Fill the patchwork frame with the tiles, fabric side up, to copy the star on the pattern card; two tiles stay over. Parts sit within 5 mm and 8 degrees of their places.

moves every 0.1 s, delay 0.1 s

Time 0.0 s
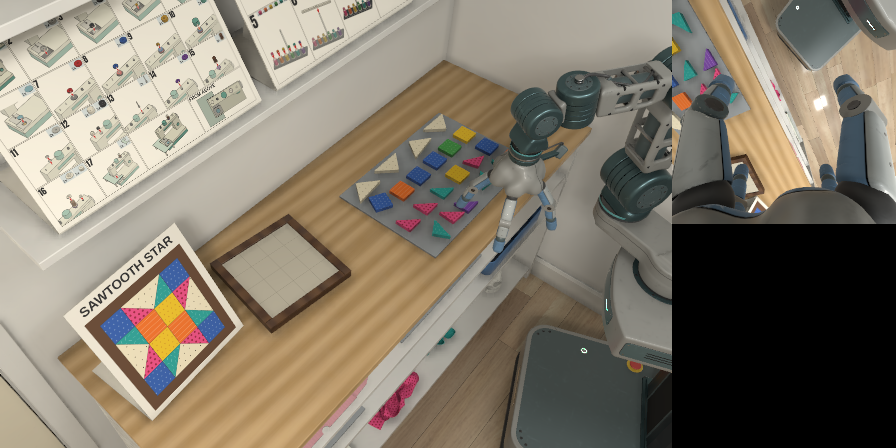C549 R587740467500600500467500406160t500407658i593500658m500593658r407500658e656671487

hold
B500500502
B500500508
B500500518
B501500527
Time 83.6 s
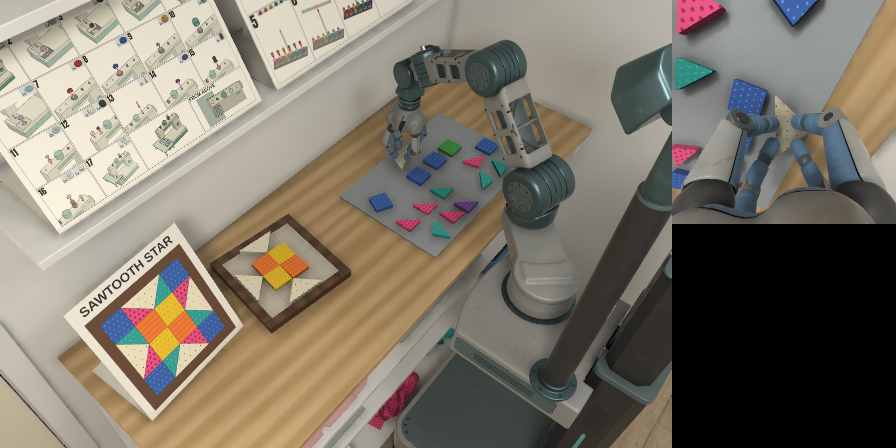C549 R542792568500600500453500588028t500478658i526500658m500526658r478500658e579688519

R451500439499477500500
R449499439499476500500
R449498438499475500500
R450496438500476500500
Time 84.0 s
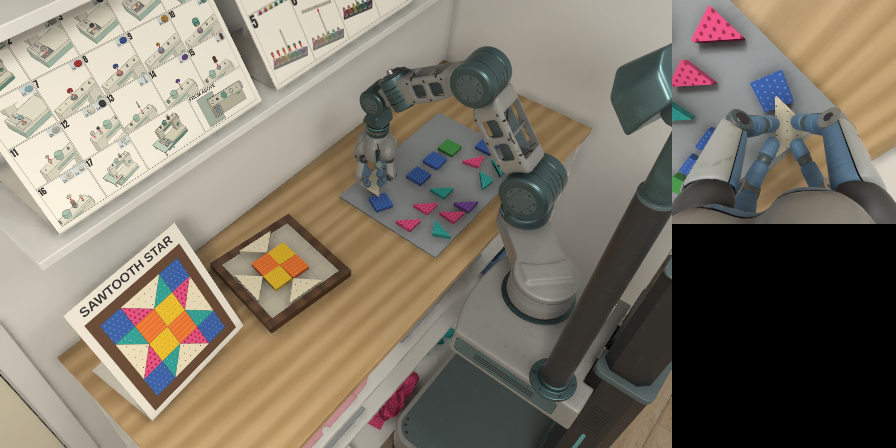C549 R520792542500600500425500566028t500478658i526500658m500526658r478500658e569686507

R451495439500476500500
R451495440499476500500
R453497443499478500500
R457500448500480501500
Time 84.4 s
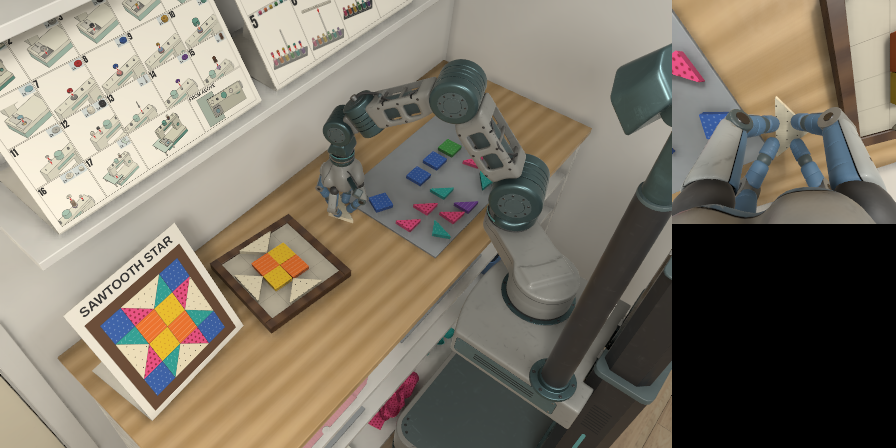C549 R499790515500600500406500535028t500478658i526500658m500526658r478500658e556686495

R465502457500483501500
R474502467500487500500e482510486
R483502480500492500500
R491501490499496501500
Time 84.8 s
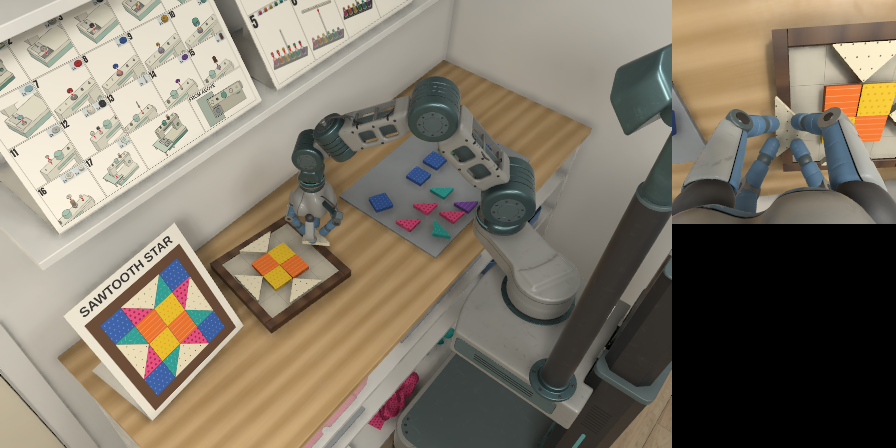C549 R483790496501600500401500510028t500478658i526500658m500526658r478500658e545689486

R497500496499498501500
R499500499
hold
hold
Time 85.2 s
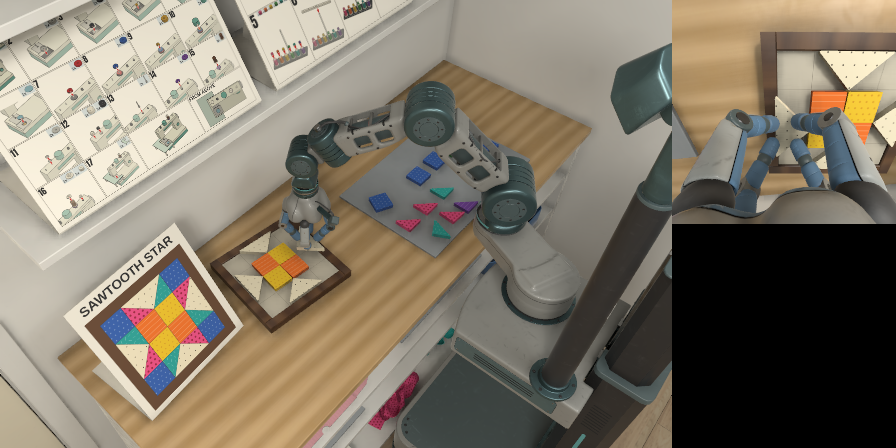C549 R481790493500600500400500506028t500478658i526500658m500526658r478500658e543690485

R501503500
R502506499
R501508499
R500507499
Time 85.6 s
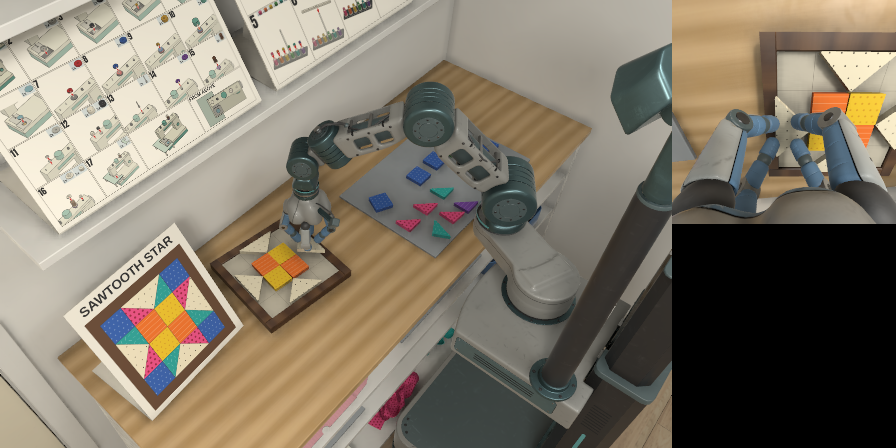C549 R481792493500600500400500506028t500478658i526500658m500526658r478500658e543690486

R499505499
R498504498
R499504499501499500500
R500505500
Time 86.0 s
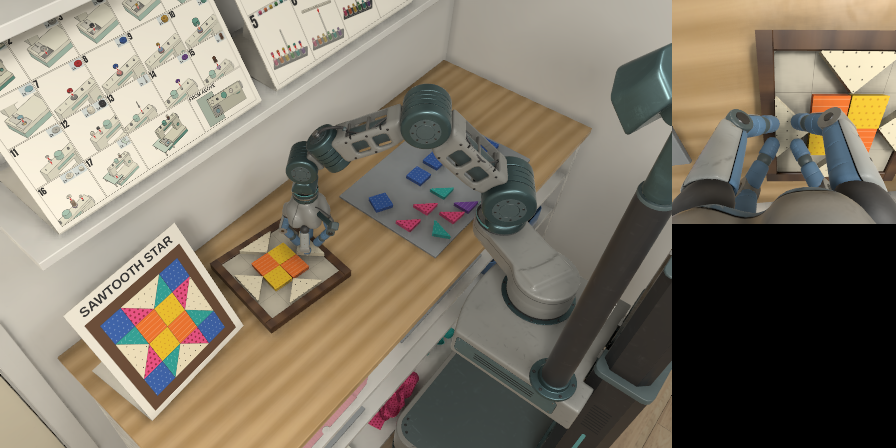C549 R480795493500600500400500506028t500478658i526500658m500526658r478500658e542691485

R500503500500500500500
hold
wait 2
Rt500503499i494500498m500494498r504500498
Rt500499499i498500498m500498498r500500498
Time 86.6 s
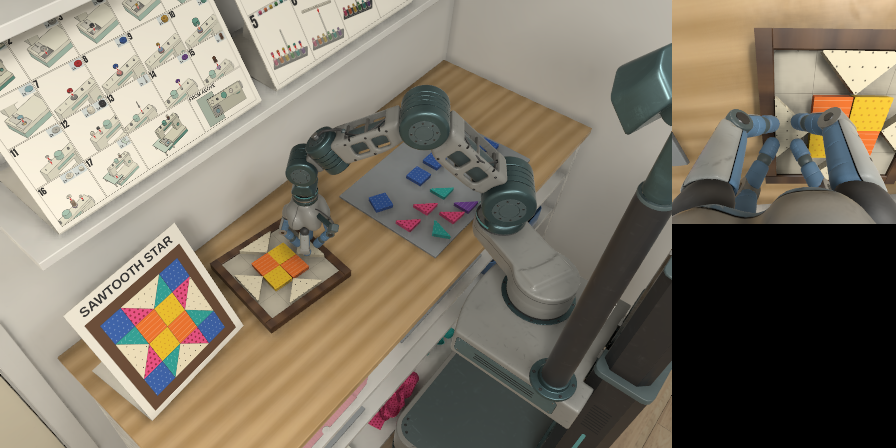C549 R480796492500600500400500505028t500478658i526500658m500526658r478500658e541692485

Rt500494500i502500500m500502499r495500500
Rt500493500i503500499m500504499r493500500
Rt500493501i504500500r493500501
Rt500497500r496500500
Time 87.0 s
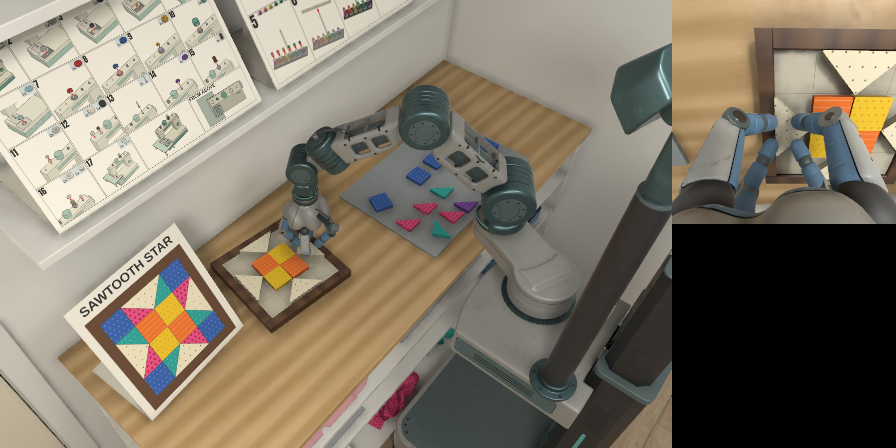C549 R480796493500600500400500505034t500474657i527500657m500527657r474500657e541692485

Ri501500500
hold
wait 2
R502495500t500501499i498500499m500498499r502500499
R505490502500501500500t500503499i495500499m500495499r505500499
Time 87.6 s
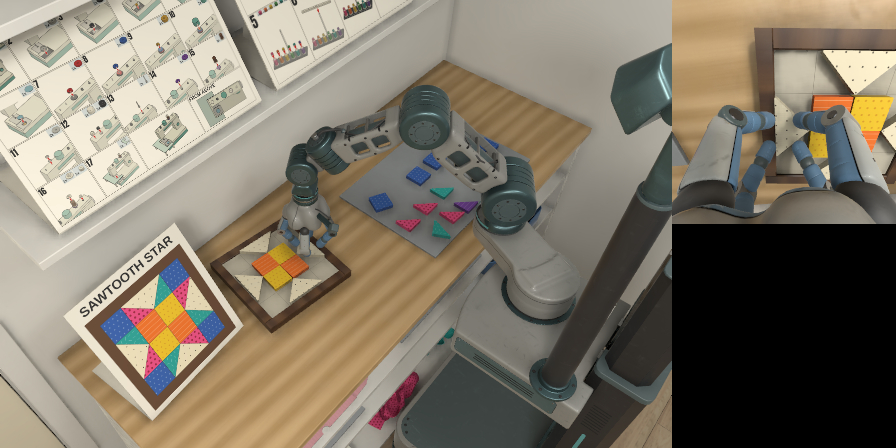C549 R480796493500600500400500505040t500471657i529500657m500530657r471500657e541692485

R514489507500503500500t500501500i499500500m500499500r501500500
R524491513500505500500t500502500i496500499m500497499r504500499
R538493520500507500500t500502500m500497499
R550496526500509500500t500500501i499500500m500499500r501500500
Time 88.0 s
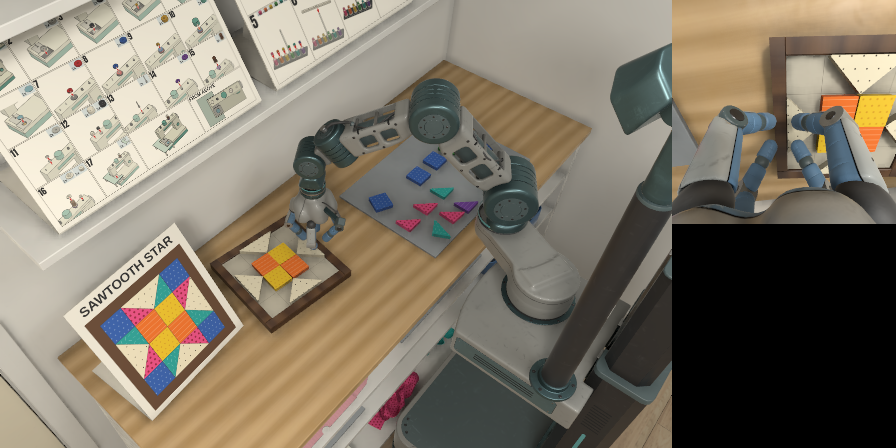C549 R486792495500600500400500510035t500473657i527500657m500527657r473500657e547688487

R561498531500511499500t500501499i497500499m500497499r503500499
R567499535499512499500t500501500i501500501m500501501r499500501
R571499536499513500500t500503499i497500499m500498499r503500499
R573500537500514500500t500499501i501500501m500501501r499500501
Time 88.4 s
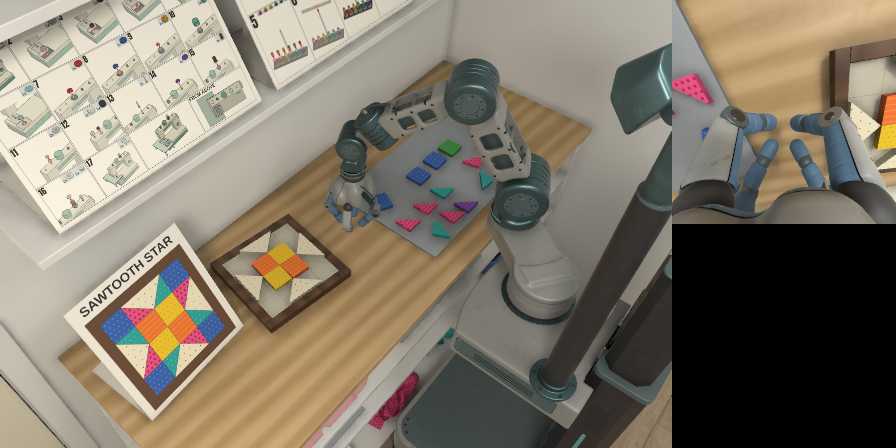C549 R511790508499600500403499525031t500474656i524500656m500525656r476500656e566681492

R573500537500514499500t500501499i497500499m500497499r503500499
R572500537500513499500t500498501i503500501m500503501r497500501
R572500537500513499500t500502499i498500499m500498499r502500499
R572500536500513499500t500502500
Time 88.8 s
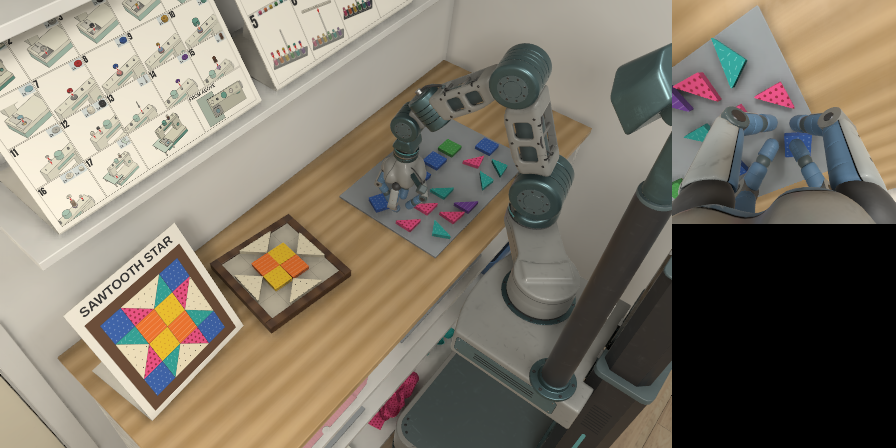C549 R543790524499600500410499544030t500475656i523500656m500524656r476500656e588676496

R572500537500514499500i497500499r503500499e542500507
R571501537500514499500
R567502534500512499500m500499500
R560504531500511499500t500498501i504500502m500502502r497500502
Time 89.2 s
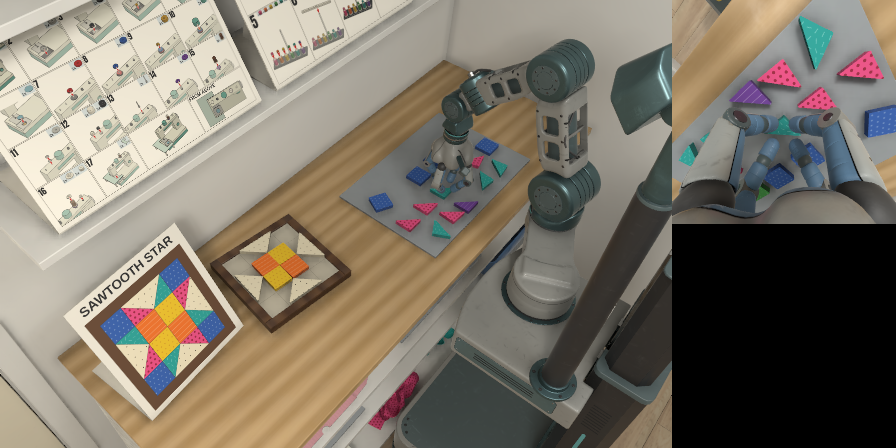C549 R574791540499600500421499561027t500477656i522500655m500523655r478500655e606675499

R550505526500510499500i504500502r496500502
R539505520500508500500t500498501
R524504513m500501501
R513503506501502499500
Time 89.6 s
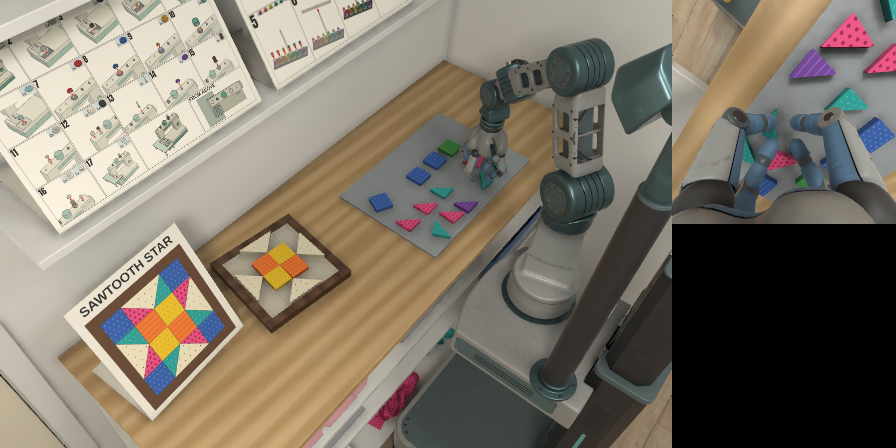C549 R596793551499600499431500572031t500475657i525500657m500525657r475500657e616677504

R505501502
hold
R500500500500500500500
hold
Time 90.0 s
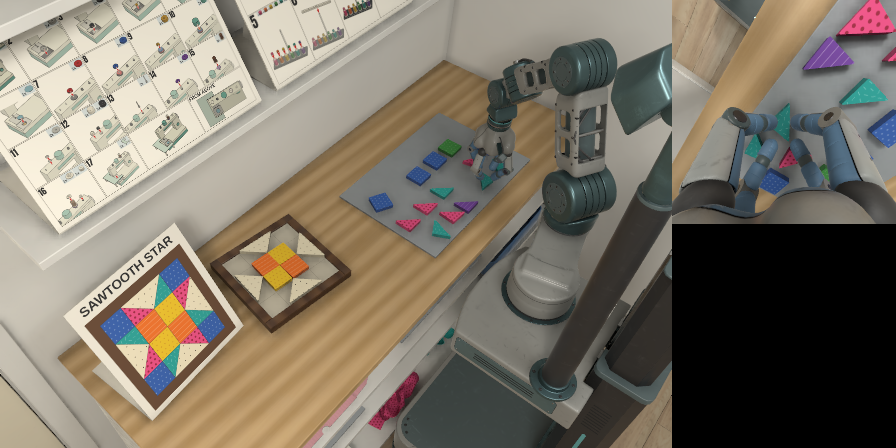C549 R600793553500600500432500573032t500475657i525500657m500525658r475500657e617677505

R500501500
R499507500
R499513500
R500513501
R500509500
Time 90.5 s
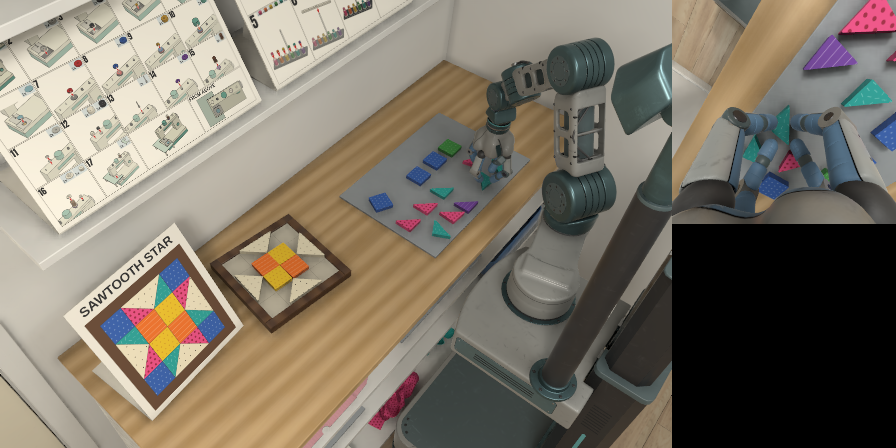C549 R599796553500600500432500573032t500475657i525500657m500525658r475500657e616678507

R500504500
hold
R500500500
hold
Rt500505500i496500500m500494500r504500500
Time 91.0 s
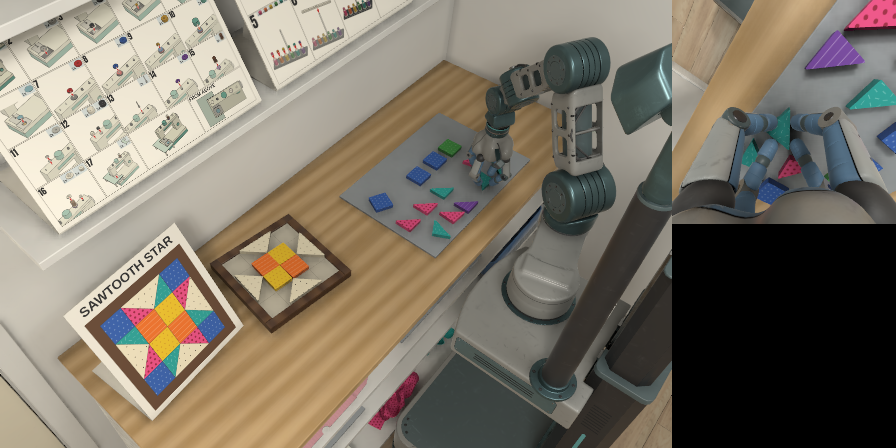C549 R600799553500600500432500573032t500475657i525500657m500525658r475500657e616679508

hold
Rt500505500i495500500m500494500r505500500
Rt500505500i495500500m500494500r505500500
Rt500505500i495500500m500494500r505500500
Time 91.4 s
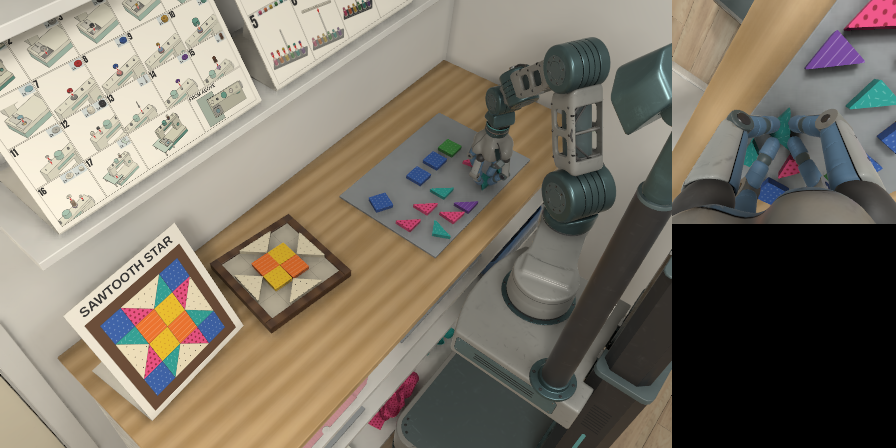C549 R599799553500600500432500573021t500480658i521500657m500520658r479500657e616679508

Rt500505500i495500500m500494500r505500500
Rt500505500i495500500m500499499r505500500
Rt500502499i499500499m500496498r502500499
Rt500504497i495500497m500492496r506500497
hold
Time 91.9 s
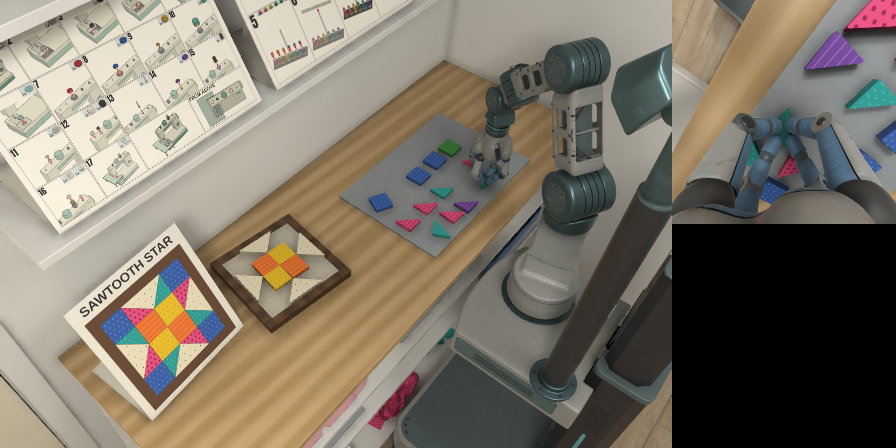C549 R599798553500600500432500573016t500483658i518500658m500517658r481500658e616679508

hold
hold
R500493500
R499485500
R494483498
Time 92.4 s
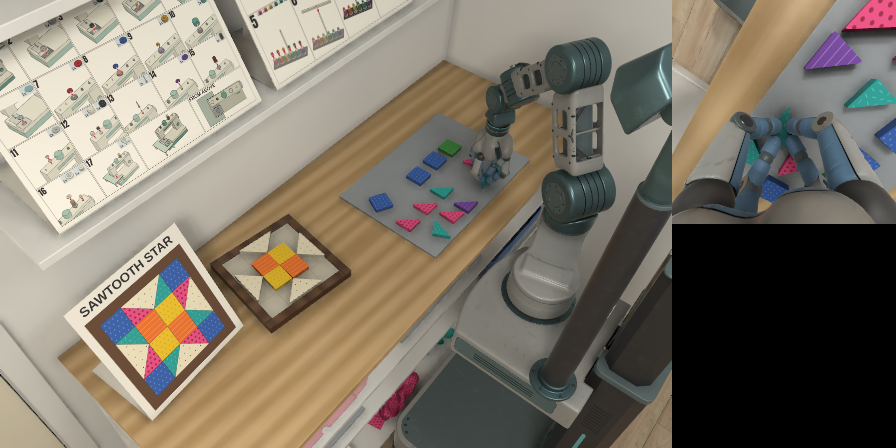C549 R599796553500600500432500573016t500483658i517500657m500517658r481500658e616678507

R488488495
R475494490
R463497485
R450499480
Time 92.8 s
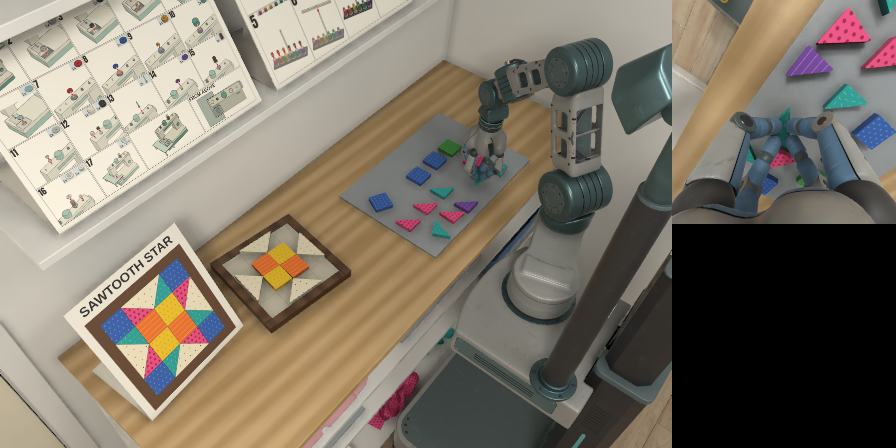C549 R592792550500600500432500573016t500483658i517500657m500517658r481500658e614676503

R440499476500501500500e472500496
R433500473e467502496
R430500472
R427500472
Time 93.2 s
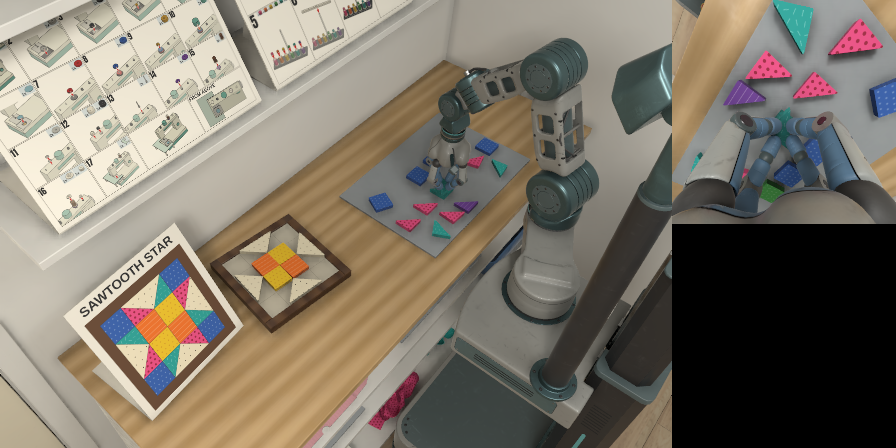C549 R565792539500600500433500574015t500482658i517500657m500517658r481500658e602676501

R428500471
R429500471
R428499471
R428498471500501501500
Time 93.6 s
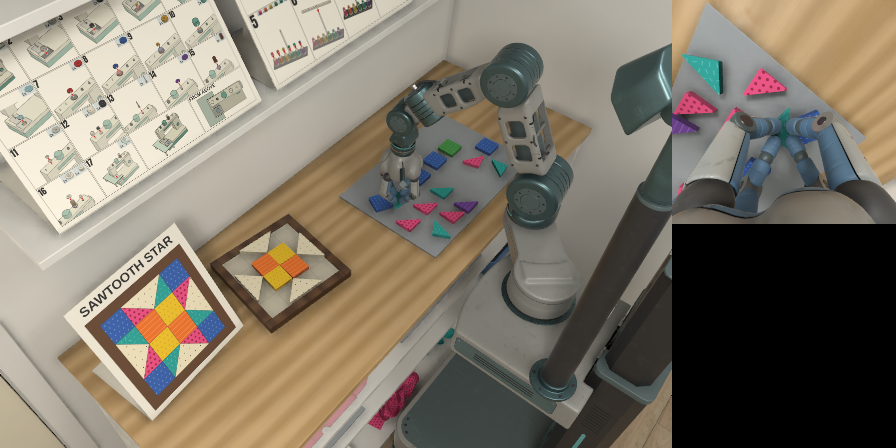C549 R534792527501600500433500574015t500482658i517500657m500517658r481500658e582678499

R429496471
R429495472
R428495472
R429497471e452521488
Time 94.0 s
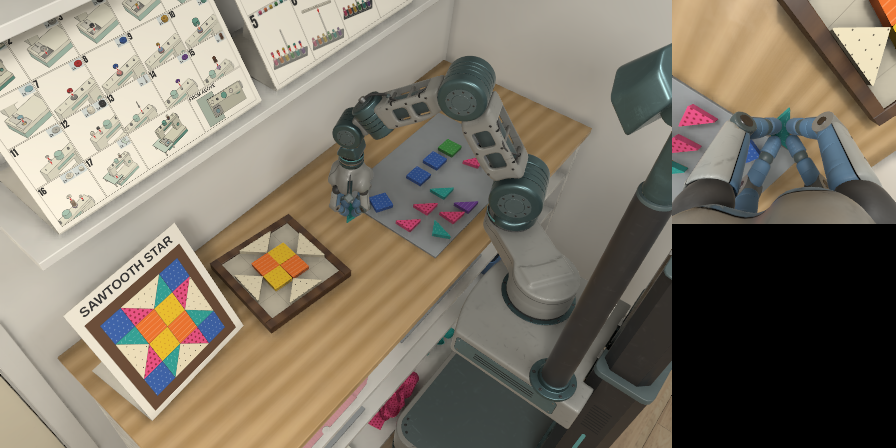C549 R503790515500600500434500575015t500482658i517500657m500517658r481500658e561683495

R430499471
R434501473500500501500
R439502476
R450502480
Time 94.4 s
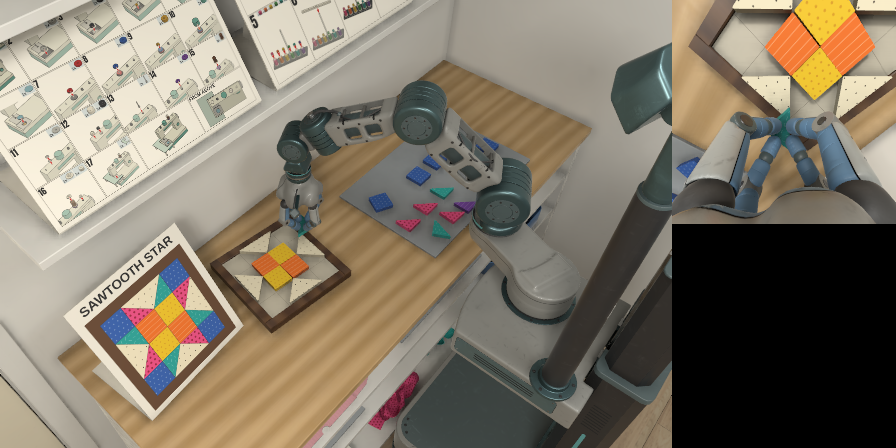C549 R473790503501600500434501575015t500482658i517500657m500517658r481500658e539692489

R462502485
R476502491
R488501496
R495500499
